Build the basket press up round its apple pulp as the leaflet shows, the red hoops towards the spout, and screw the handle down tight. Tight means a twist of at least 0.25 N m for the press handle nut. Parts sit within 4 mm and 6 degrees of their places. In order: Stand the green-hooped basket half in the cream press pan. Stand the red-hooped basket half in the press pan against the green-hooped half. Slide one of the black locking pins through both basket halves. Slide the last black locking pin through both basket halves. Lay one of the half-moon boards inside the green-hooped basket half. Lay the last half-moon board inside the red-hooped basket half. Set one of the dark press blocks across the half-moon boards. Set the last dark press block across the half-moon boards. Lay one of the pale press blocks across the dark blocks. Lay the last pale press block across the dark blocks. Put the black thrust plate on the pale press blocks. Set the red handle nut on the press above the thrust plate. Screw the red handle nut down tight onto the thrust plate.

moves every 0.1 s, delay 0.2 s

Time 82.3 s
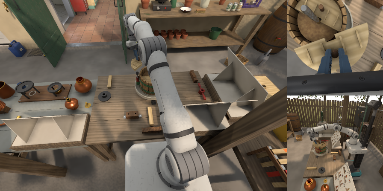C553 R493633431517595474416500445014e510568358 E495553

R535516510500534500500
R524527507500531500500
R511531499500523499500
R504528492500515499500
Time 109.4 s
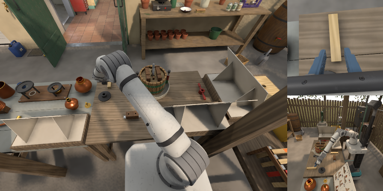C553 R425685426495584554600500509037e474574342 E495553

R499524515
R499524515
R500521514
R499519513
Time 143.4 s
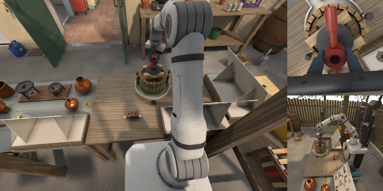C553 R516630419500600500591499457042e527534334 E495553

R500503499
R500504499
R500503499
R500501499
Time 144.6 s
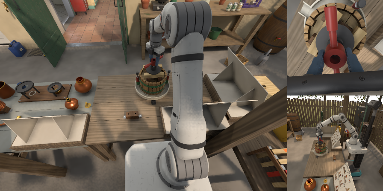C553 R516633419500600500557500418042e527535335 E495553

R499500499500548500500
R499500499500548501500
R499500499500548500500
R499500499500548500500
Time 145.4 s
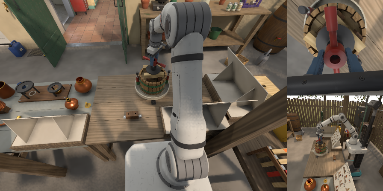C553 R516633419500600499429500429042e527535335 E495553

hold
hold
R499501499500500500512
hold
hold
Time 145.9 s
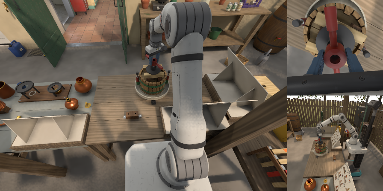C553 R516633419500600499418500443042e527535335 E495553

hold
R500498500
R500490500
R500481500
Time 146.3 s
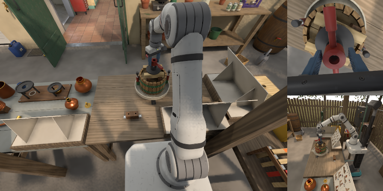C553 R516633419500600499418500443054e527535336 E495553

R501477499
R501480499
R500489500
hold
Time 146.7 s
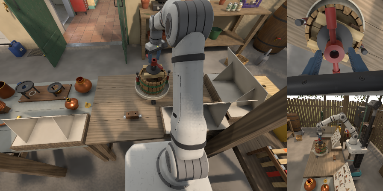C553 R516626419500600500418500443054e527533333 E495553

R500500500
hold
hold
hold
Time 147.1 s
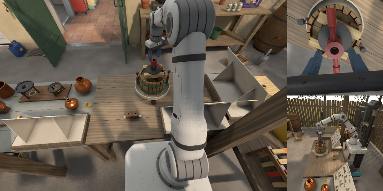C553 R516624419500600499418500443054e527533333 E495553

R488500495500500500460
R477500491500500500460
R469501490501500500460
R469504494501500500460
R475511505500500500466
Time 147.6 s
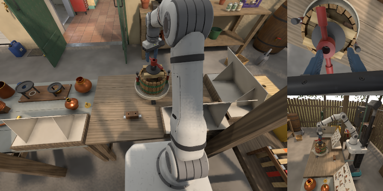C553 R508624417500600500418500443041e524532331 E495553

R483517517
R493517527
R503512531
R516506532
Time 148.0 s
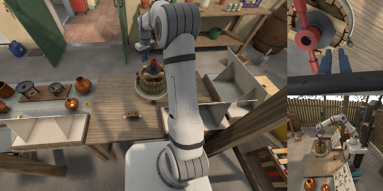C553 R500630422500600499418500443005e520538337 E495553

R528502531
R541500523
R551501512
R553500493
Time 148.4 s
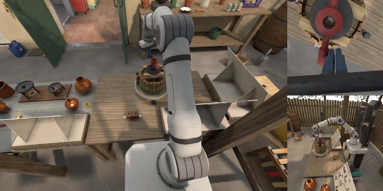C553 R511632434500600499418500443003e524546346 E495553

R548500475
R535499460
R520499450
R500500446
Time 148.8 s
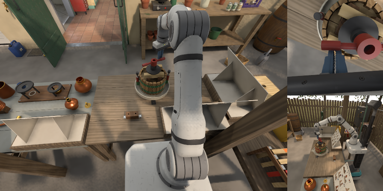C553 R530632426500600500418500443003e533539340 E495553

R481500449
R464500460
R453500474
R447501494
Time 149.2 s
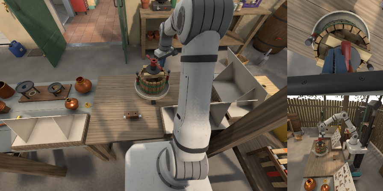C553 R527632408500600501418500443003e532529328 E495553

R448501512
R456501531
R469501544
R487501552
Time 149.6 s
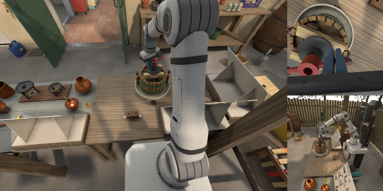C553 R506632407501600500418500443003e524528326 E495553

R506501553
R526500547
R541500537
R551500519
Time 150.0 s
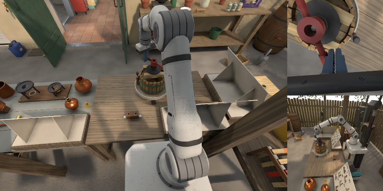C553 R504633430500600499418500443003e521544344 E495553

R554501501
R550500480
R541500464
R524499452
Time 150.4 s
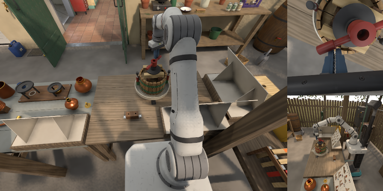C553 R525633432500600500418500443003e531543344 E495553

R507499446
R486500448
R470501455
R456501471
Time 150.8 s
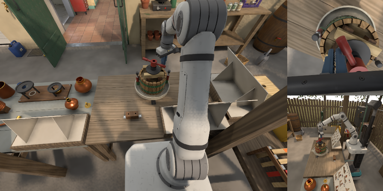C553 R529633412500600500418500443003e533530330 E495553

R448500487
R447500507
R452501524
R465501540
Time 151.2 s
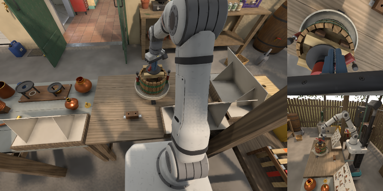C553 R510633405501600500418501443003e525528326 E495553

R478501547
R491501533
hold
hold
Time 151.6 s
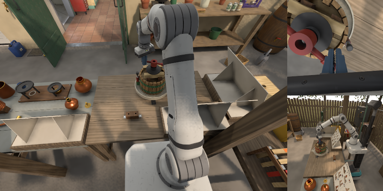C553 R499634420501600499418500443003e519538337 E495553

R500498499
R502500504
R510500521
R522500537
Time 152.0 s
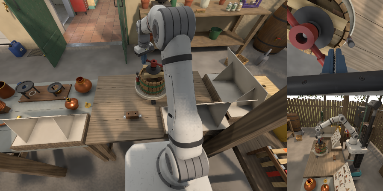C553 R499634421500600500418500443003e519538338 E495553

R537501539
R547502527
R553500505
R552499487
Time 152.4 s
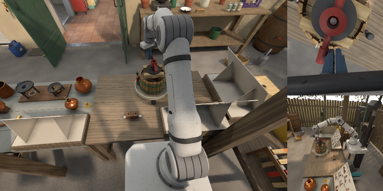C553 R513635435500600499418500443003e525547347 E495553

R543500469
R531500456
R512500447
R494499446
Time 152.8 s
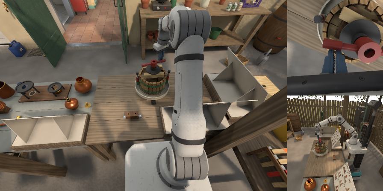C553 R531635424500600500418500443003e533538339 E495553

R474500453
R460500464
R450501482
R446501500
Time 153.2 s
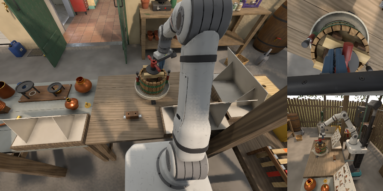C553 R522635405500600500418500443003e530527326 E495553

R450501520
R460501535
R476500547
R493501553
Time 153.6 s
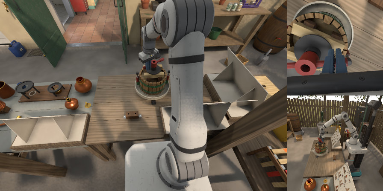C553 R503635411501600500418500443003e521532331 E495553

R514501552
R531501545
R545500529
R553500513
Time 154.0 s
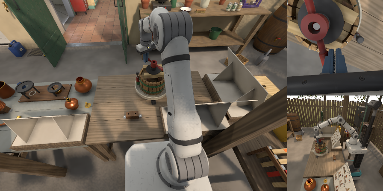C553 R506635432500600499418500443003e522546345 E495553

R553500492
R548500475
R534500459
R519500450
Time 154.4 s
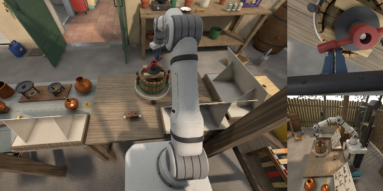C553 R527636431500600500418500443003e532543344 E495553

R499500447
R483500450
R474500462
R472500475
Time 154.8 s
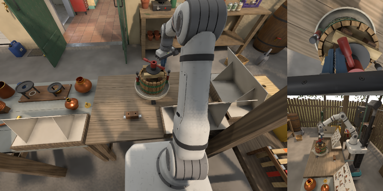C553 R528636410500600501418500443003e532530329 E495553

R473500487
R477500493
R482500498
R485500500
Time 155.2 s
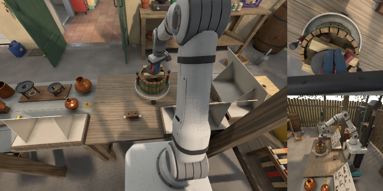C553 R518636403500600500418500443003e528527325 E495553

R488500502
R489500502
R490500503
R489500503
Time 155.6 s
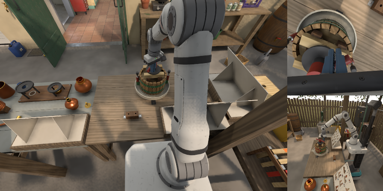C553 R513636403500600500418500443003e526528325 E495553

R489500503
R489499502
R491499501
hold
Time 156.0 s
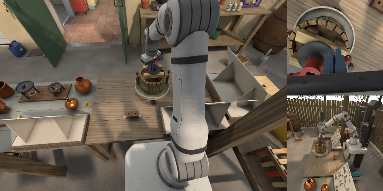C553 R509636404501600500418500443002e524529326 E495553

hold
hold
R501498499
R505495497
R507485496
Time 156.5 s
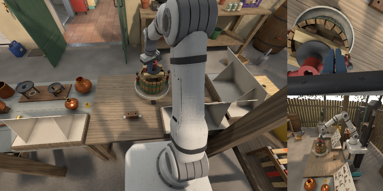C553 R508636404501600500418501443002e524529326 E495553

R506476497
R502474499
R500479500
R500488500
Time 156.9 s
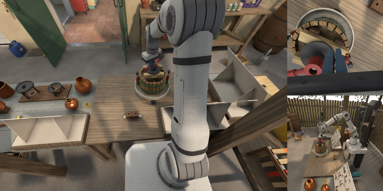C553 R511629403500600500418500443003e526526322 E495553

hold
R500499500
hold
R502498500500500500540
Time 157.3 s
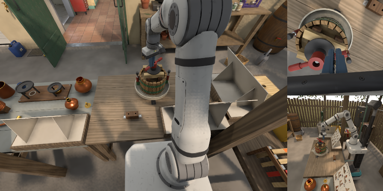C553 R511625403500600500418500443003e526525321 E495553

R508490501501501500540
R517482503503503499540
R533482507507506498540
R548487510510508497540
R556493511511510498540
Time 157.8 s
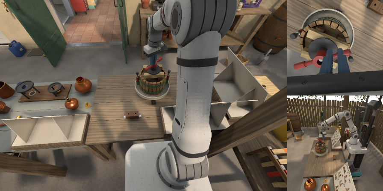C553 R516620404501600503416502445018e529523317 E495553

R557495511512510498538
R557496511512510498500
R557496512512510498500
R557497512512510499500
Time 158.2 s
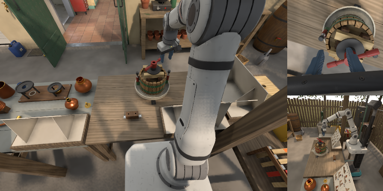C553 R539617409505598519410513458054e536520313 E495553

R557497512512510499500
R556496511512510499500
R554497510512509499500
R543498508510507500500
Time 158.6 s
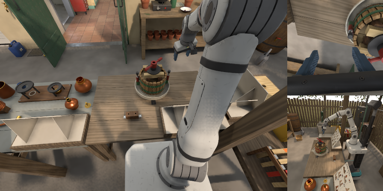C553 R562616414510594534405519475070e543520311 E495553

R530498506507505500500
R515498503
R505499501
hold
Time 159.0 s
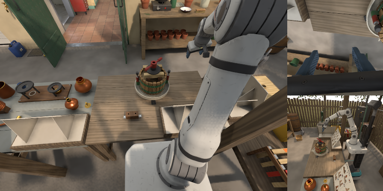C553 R579615418513589544403521486070e547521311 E495553

hold
hold
R500500500501500500500
hold
hold
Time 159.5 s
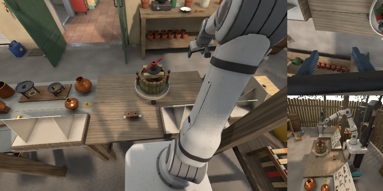C553 R579615418513589544403522486070e547521311 E495553

hold
hold
hold
hold
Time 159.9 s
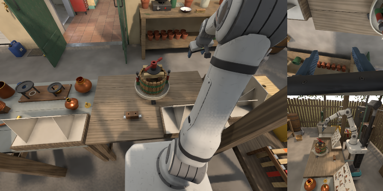C553 R579615418513588545403522486070e547521311 E495553

hold
hold
hold
hold
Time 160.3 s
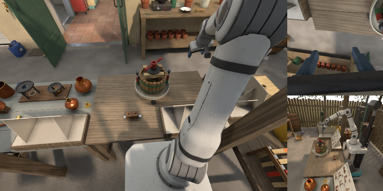C553 R579615418513588545403522486070e547521311 E495553

done
